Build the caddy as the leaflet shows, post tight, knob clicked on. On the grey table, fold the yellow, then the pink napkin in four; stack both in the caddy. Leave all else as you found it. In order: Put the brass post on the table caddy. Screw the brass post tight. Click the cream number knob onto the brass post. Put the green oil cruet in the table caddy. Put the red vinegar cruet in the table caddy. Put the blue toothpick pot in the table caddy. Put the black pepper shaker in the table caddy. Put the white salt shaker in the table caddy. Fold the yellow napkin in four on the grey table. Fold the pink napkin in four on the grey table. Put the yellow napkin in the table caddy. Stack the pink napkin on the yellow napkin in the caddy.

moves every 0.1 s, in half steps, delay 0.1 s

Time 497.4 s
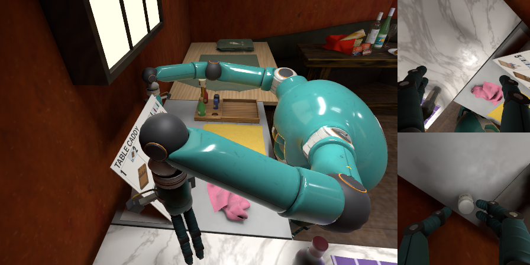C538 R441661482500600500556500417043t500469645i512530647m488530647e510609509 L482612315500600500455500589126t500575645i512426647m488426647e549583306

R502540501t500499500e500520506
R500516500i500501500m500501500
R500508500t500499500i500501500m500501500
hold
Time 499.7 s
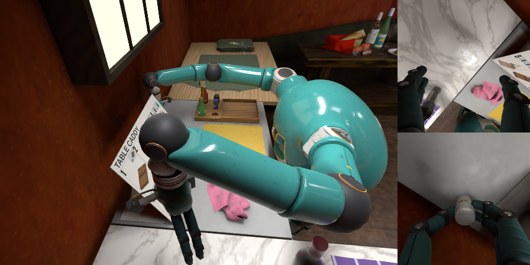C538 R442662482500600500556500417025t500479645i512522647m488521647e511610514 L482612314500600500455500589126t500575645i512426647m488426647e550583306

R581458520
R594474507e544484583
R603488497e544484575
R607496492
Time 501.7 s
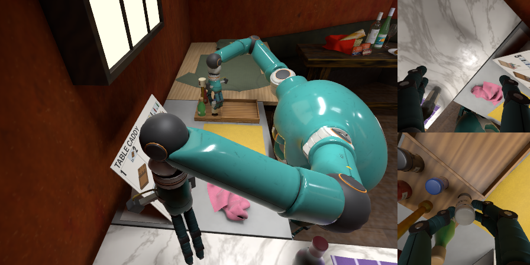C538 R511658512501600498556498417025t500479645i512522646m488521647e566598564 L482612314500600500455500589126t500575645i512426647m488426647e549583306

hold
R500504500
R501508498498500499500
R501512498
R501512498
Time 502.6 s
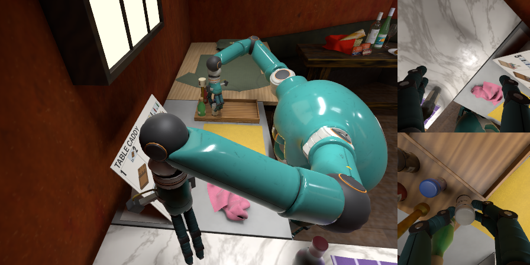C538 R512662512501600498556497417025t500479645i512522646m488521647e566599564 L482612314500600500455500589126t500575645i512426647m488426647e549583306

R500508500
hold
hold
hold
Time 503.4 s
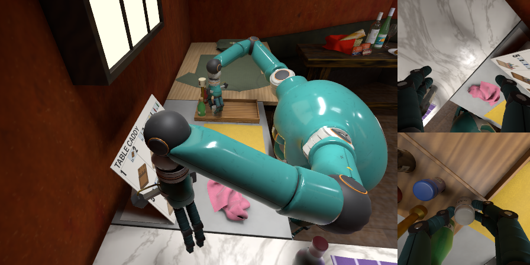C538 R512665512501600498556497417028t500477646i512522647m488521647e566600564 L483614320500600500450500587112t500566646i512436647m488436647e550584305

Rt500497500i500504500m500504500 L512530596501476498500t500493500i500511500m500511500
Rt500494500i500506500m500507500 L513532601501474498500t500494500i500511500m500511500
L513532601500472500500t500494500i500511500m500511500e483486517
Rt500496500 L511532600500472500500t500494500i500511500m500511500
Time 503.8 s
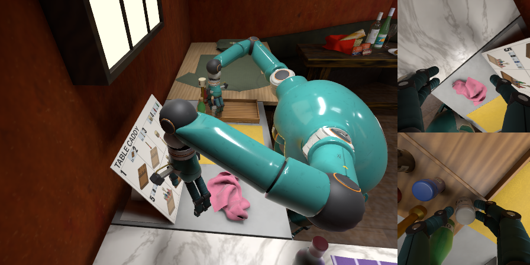C538 R512665512501600498556497417038t500472646i512527647m488527647e566600564 L485621341500600500435500576091t500557646i512449647m488449647e548584306

L513532601501474498500t500493500i500511500m500511500
L513534601501474498500t500492500i500511500m500511500
L511532600501472498500t500491500i500512500m500512500
L511532600502472501500t500491500i500505500m500505500
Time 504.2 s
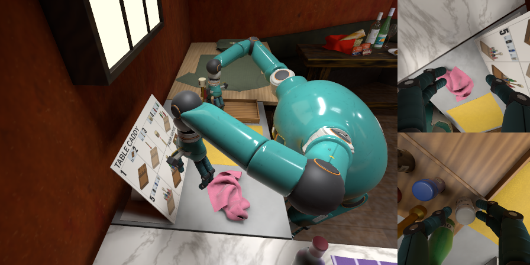C538 R512665512501600498556497417043t500470646i512529647m488530647e566600564 L488628363500600499421501562069t500548646i512462647m488462647e542581312

L512532603502474501500t500491500i500505500m500505500e459482547
L512532603500474500500t500490500e458478554
L511532600501474498500t500498499i500504499m500504499e456482560
R500498500 L511532600501474498500t500489498i500511498m500511498e458484564
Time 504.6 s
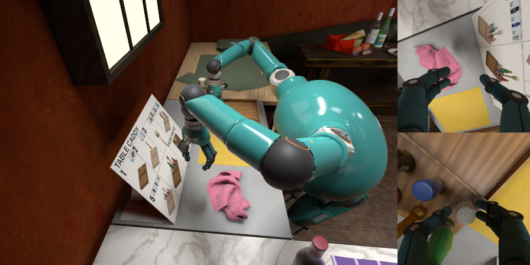C538 R512665512501600498556497417043t500470646i512530647m488530647e565600564 L490635385500600499411500545051t500537646i512468647m488468647e533577322

R500486500 L511532600500472500500t500497500i500502500m500502500
R500470500t500498500i500501500m500501500 L513532601500472500500t500488498i500506499m500506499
R500442500 L513532601502474501500t500500501i500495501m500495501
R500424497499498502500t500499500i500501500 L511532600502474501500
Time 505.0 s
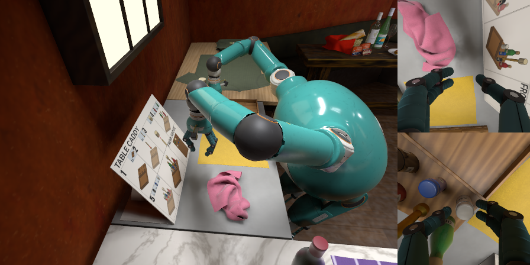C538 R512660512501600498556497417044t500469646i512530647m488530647e566599564 L493642408500600499403501526037t500528645i512475646m488475646e523574338

R499442483500486500500i500501500 L511532597500474500500t500504501
R501476469500470500500 L511530591500476500500e478498584
R500494460500462500500e465500488 L507524572502482501500e488496566
R500498457500462500500 L505514549502488501500
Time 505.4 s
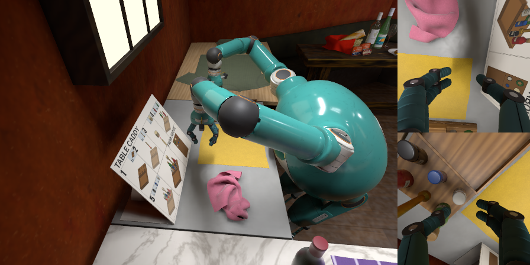C538 R511650506501600497570497429045t500468646i512531647m488530647e562598562 L495649429500600499400500507045t500532646i512470647m488470647e516574360

R498500456502462501500 L505506525503494500500
R497502458502460501500
R492500461502460501500
R485500468500462500500 L500500500500500500500
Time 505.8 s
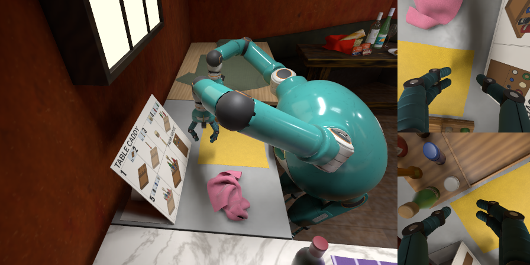C538 R511650498501600499586499449045t500468646i512531647m488530647e555599560 L496650433500600500400500504045t500532646i512470647m488470647e515574363

R473500482499462502500 L500500500
R464500495499460502500
R461500503500462500500
R462500504502464501500
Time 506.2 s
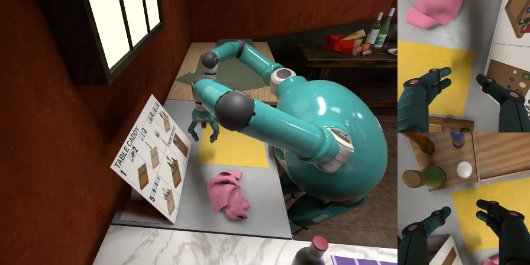C538 R505650495501600499597499476045t500468646i512531647m488530647e548601556 L496650433500600500400500504045t500532646i512470647m488470647e515574363

R469500505500472503500
R478500504500480503500e494496495
hold
R497500500500496500500
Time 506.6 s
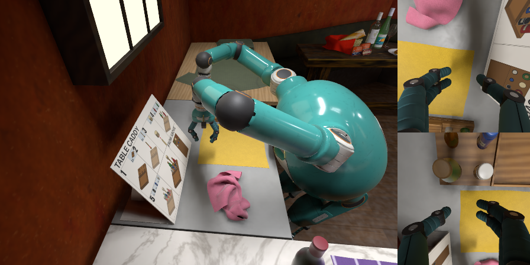C538 R499650496500600500600500495045t500468646i512531647m488530647e544602555 L496650433500600500400500504045t500532646i512470647m488470647e515574363

hold
hold
B499500500
B492504496
B479510491
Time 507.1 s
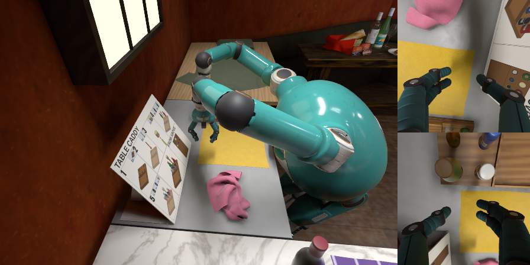C538 R499650496500600500600500496045t500468646i512531647m488530647e546602554 L496650433500600500400500504045t500532646i512470647m488470647e516574363

B465517485
B455522481
R505496497 B452524479
B455522481
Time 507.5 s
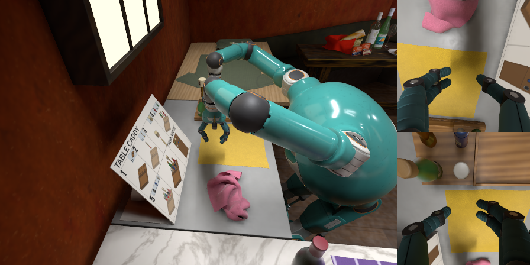C538 R514650494500600500600500492045t500468646i512531647m488530647e562602550 L509650430500600500400500508045t500532646i512470647m488470647e526574360

B464517485
B478511490
hold
hold
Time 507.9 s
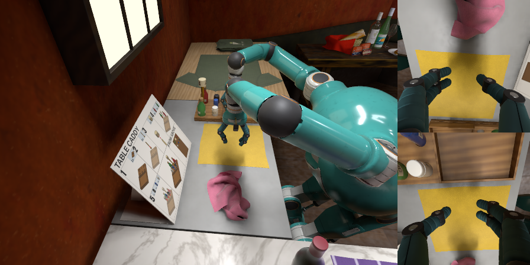C538 R534649489500600500599500487045t500468646i512531647m488530647e584602544 L526650426500600500401500513045t500532646i512470647m488470647e538574356

hold
hold
hold
hold
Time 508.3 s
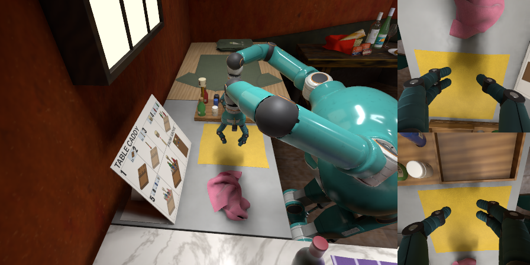C538 R533650490500600500599500487045t500468646i512531647m488530647e583602544 L525650427500600500401500513045t500532646i512470647m488470647e538574356

hold
hold
hold
R500502500e500496500 L500502500e499496502
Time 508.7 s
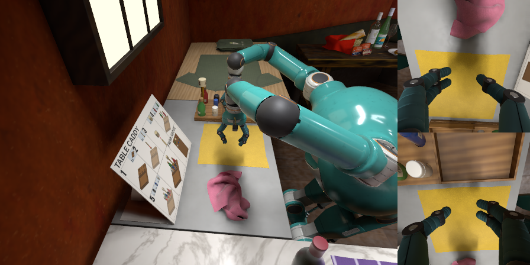C538 R533650490500600500599500487045t500468646i512531647m488530647e583602544 L525650427500600500401500513045t500532646i512470647m488470647e538574356

Re502490501 Le499492502
Re503484500 Le499488504
Re503480500 L500504500e499484504
R500502500e503476500 Le500480506
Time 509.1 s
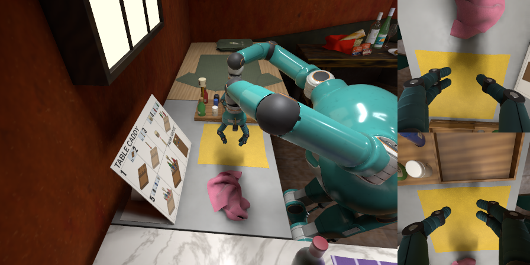C538 R533650490500600500599500487045t500468646i512531647m488530647e584600544 L525650427500600500401500513045t500532646i512470647m488470647e538572356

Re504472498 Le501478508
R500504500e504472498 Le501478508
R500502500e504470498 L500502500e501476508
Re504468495 Le504474511
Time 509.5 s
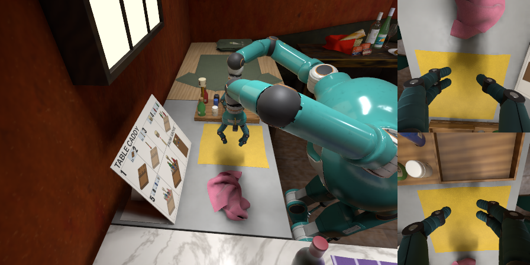C538 R533650489500600500599500487045t500468646i512531647m488530647e585594544 L525650427500600500401500513045t500532646i512470647m488470647e538567358

Re504468495 Le504476511
Re504468493 Le506476511
Re505464491 Le509472514
R500502500e505466491 L500500500e512476513
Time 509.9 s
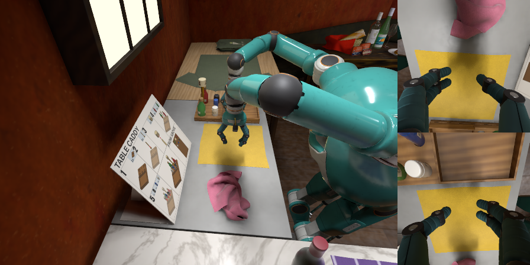C538 R533650490500600500599500487045t500468646i512531647m488530647e586587543 L525650427500600500401500513045t500532646i512470647m488470647e539562360

R500500500e505472491 Le512482513
Re505476491 Le512484510
R500498500e505482491 L500498500e512488508
Re505486494 L500498500e510492506
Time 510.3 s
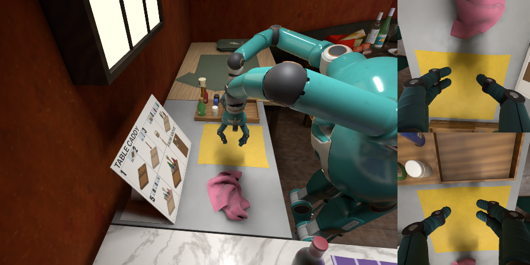C538 R533650490500600500599500487045t500468646i512531647m488530647e587580540 L525650427500600500401500513045t500532646i512470647m488470647e542557364

R500496500 Le509492502
hold
hold
hold
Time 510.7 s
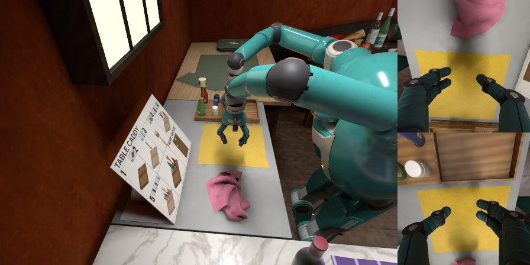C538 R533650490500600500599500487045t500468646i512531647m488530647e587578539 L525650427501600500401501513045t500532646i512470647m488470647e543556364

hold
hold
R498514499 L500512500
R498532499498500499500 L498530499
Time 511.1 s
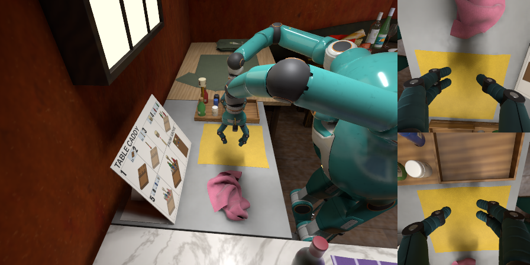C538 R533650490500600500599500487045t500468646i512531647m488530647e587579539 L525650427500600500401500513045t500532646i512470647m488470647e543557364

R498556499498502496500 L498552496
R496570499 L495564496
R497572497500500497500 L498570496501498498500
R497564500 L500562497
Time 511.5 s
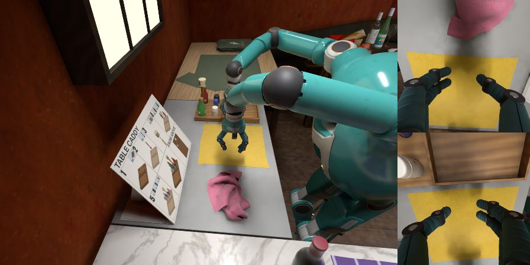C538 R533661489502600499599498487045t500468646i512531647m488530647e585584538 L525661426501600500401501513045t500532646i512470647m488470647e542563366

R498552499 L498550499500500500500
R500538500500500500500 L498538499
R500520500 L500520500
hold
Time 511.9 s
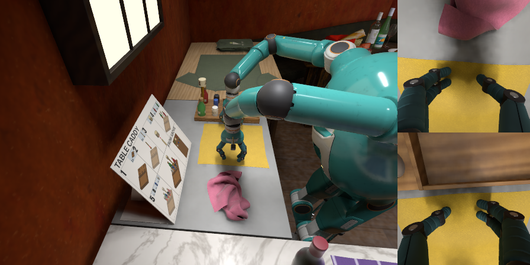C538 R532673489504600499599496487045t500468646i512531647m488530647e583591537 L524672425502600500401502513045t500532646i512470647m488470647e540570368

hold
hold
L500500500
hold
hold
R499498502
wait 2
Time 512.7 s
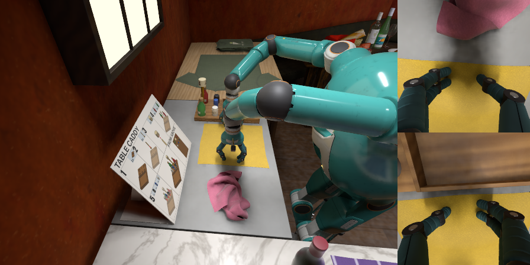C538 R532674489503600499599496487045t500468646i512531647m488530647e583591537 L524673425501600500401501513045t500532646i512470647m488470647e540571368

hold
R500502500 L500500500
R500504500 L500504500
R500506500 L500508500
R500506500 L500508500
R500508500 L500506500
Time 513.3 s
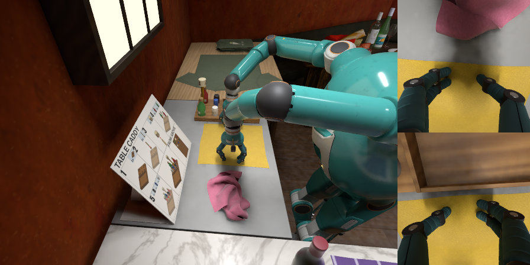C538 R532674489503600499599497487045t500468645i512531647m488530647e583591537 L525674426501600500401501513045t500532646i512470647m488470647e540571368

L500508500
L500510500
Rt500498501 Lt500501500
R503508500t500504501i500495500m500495500 L503508500t500495500i500505500m500505500
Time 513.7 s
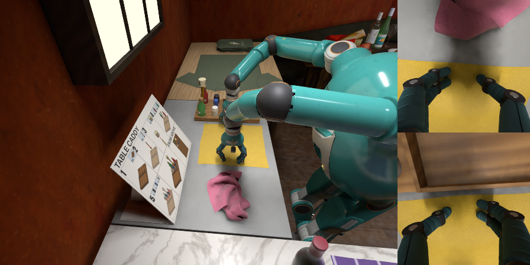C538 R532674489502600499599498487044t500469645i512531647m488530647e583591537 L524674426501600500401501513045t500531645i512469647m488469647e540572368

R506508500 L506506500
R508506499t500505500i500495500m500495500 L507506498i500505500m500505500
R511506499t500505500i500495500m500495500 L507506498t500496500i500505500m500505500
R510506501t500505500i500495500m500495500 L507506498t500496500i500505500m500505500
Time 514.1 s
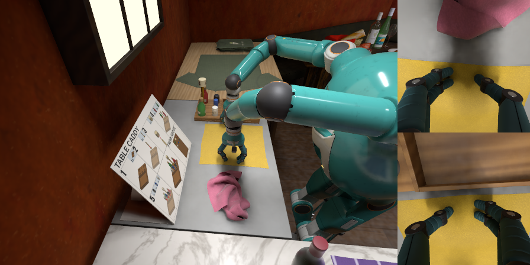C538 R533674489502600499599498487035t500473645i512526647m488525647e583591537 L525674426501600500401501513036t500527645i512474646m488474647e540572368

R510506501t500504500i500495500m500495500 L508504497t500496500i500505500m500505500
R510506501t500504500i500495500m500495500 L508504497t500496500i500504500m500505500
R510506501t500504501i500495500m500495500 L507506498t500496500i500504500m500505500
R510506501t500504501i500495500m500495500 L507506498t500496500i500504500m500505500
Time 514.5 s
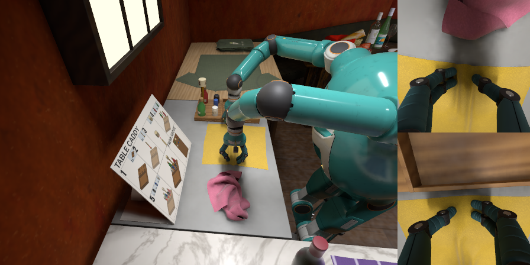C538 R534675489502600499599497487024t500479645i512520647m488519647e584591537 L527674425501600500401501513026t500523645i512480646m488480647e540571368

R508506499t500504501i500495500m500495500 L508506497t500496500i500504500m500505500
R508506499t500505500i500495500m500495500 L508506497t500497501i500504501m500505500
R510506501t500505500i500495500m500495500 L507506498t500497501i500503501m500505500
R510506501t500505500i500495500m500494500 L507506498t500496500i500504500m500505500
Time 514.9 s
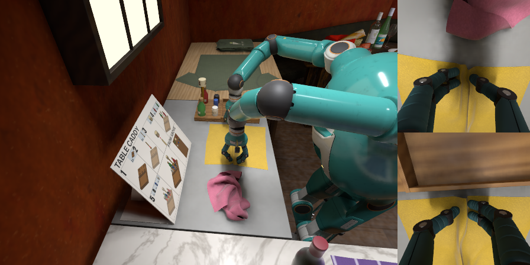C538 R536674489503600499599497487012t500485645i512514647m488514647e585591538 L528674425501600500401501513016t500518645i512485646m488486646e540570368

R510506501t500504501i500495500m500494500 L510508498t500496500i500504500m500505500
R508506499t500504501i500495500m500494500 Lt500496500i500504500m500505500
R506508500t500504501i500494500m500494500 L504506498t500497501i500504501m500504501
Rt500505500i500493500m500494500 Lt500497501i500503501m500504501
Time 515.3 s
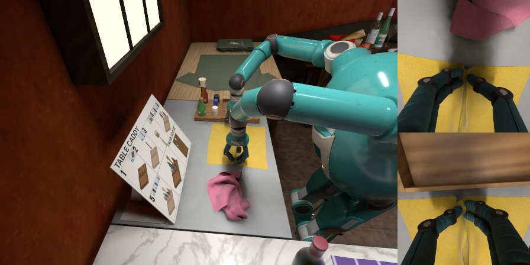C538 R537674488502600499599497487000t500491646i512509647m488507647e585591538 L530674425501600500401501513004t500513645i512491646m488493647e540570368

Rt500500499i500493499m500493499 Lt500496500i500504500m500505500
R503508503t500505498i500495498m500496498 Lt500495500i500505500m500506500
Rt500511495i500491496m500492496 Lt500495500i500505500
Rt500517492i500488494m500489494 Lt500501500i500505500
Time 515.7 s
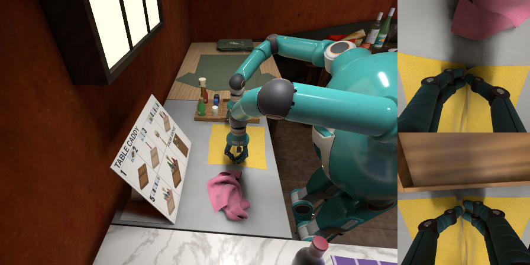C538 R537674488503600499599497487000t500491646i512505647m488503647e585591538 L530674425501600500401501513000t500510646i512493647m488497647e540570368

Rt500517492i500489494m500488494 Lt500500499i500506499m500502499
Ri500489495 Lt500493497i500505498m500506497
Rm500488494 L500508497t500486495i500508496m500510495
Lt500482492i500511494m500513493
hold
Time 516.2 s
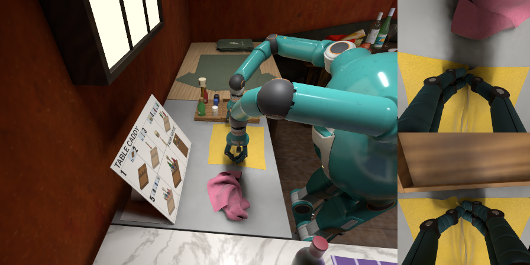C538 R537675488503600499599497487000t500493645i512504646m488504647e585591538 L530674425501600501401501513000t500510646i512496646m488498647e540570368

Lm500513494
hold
R508498499 L508500494
R524482494 L523484488
R539458486502500501500 L540462482
R555436479 L555436476499500502500
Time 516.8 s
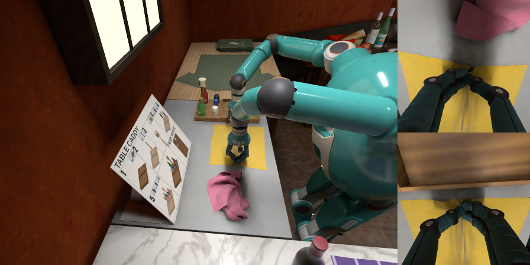C538 R539673488503600499599497487000t500493645i512504646m488504647e586590539 L532673424501600500401501513000t500509645i512497646m488499647e540568367

R565424477502500501500 L563424473
R568418477502498501500 L565416474498498499500
R560410480 L558410476498498499500
R546402484 L547404480
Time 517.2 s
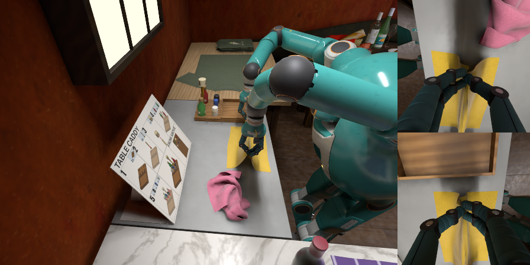C538 R552657482501600500599499488000t500493645i512504646m488504647e592581543 L545657419500600500401500512000t500509645i512497646m488499647e545552361

R525422490501500498500 L526422485
R497460495 L495460493
R466510502e481502489 L465510501e493512502
R438552507 L437554506
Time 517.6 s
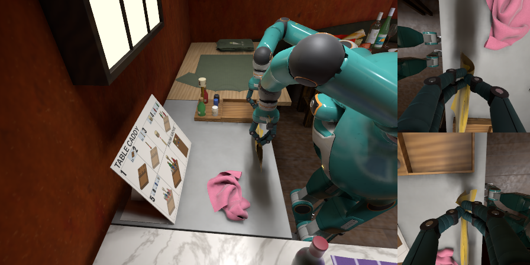C538 R558642479500600500599500488000t500493645i512504646m488504647e595574543 L550641416500600500401500512000t500509645i512497646m488499647e549542354

R424578511 L424578508
R421588511 L421588508
R424580511 L424582508
R431572509 L428572507
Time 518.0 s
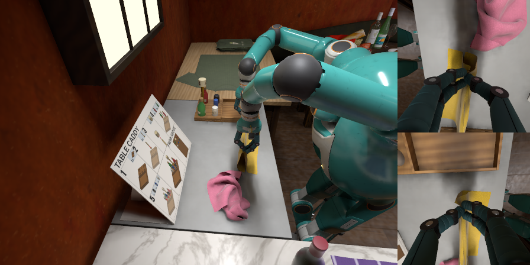C538 R543655481502600500599498488000t500493645i512504646m488504647e587582539 L536655418501600500401501512000t500509645i512497646m488499647e544554358

R434560509 L431560506
R437552509500502503500 L435552507
R442544508 L441544507
R449536506 L448536505
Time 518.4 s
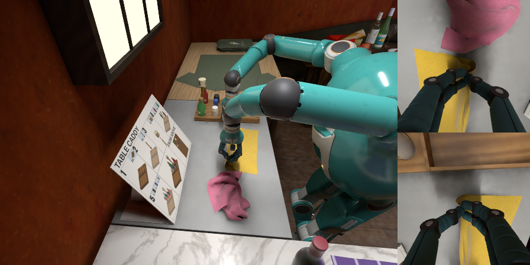C538 R529668483501600500599499488000t500493645i512504646m488504647e580590533 L521668420501600499401501512000t500509645i512497646m488499647e540568362

R464524505e482510481 L465524504
L483512501
hold
hold
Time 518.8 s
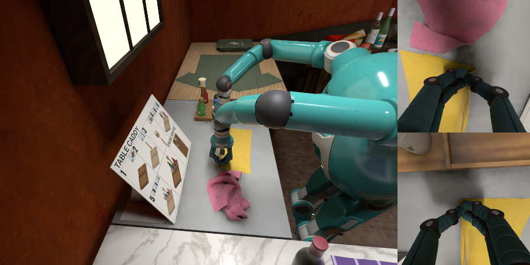C538 R521673484501600500599499487000t500493645i512504646m488504647e576593530 L513673421501600499401501512000t500509645i512497646m488499647e539574364

R499502502 L501502498
hold
hold
hold
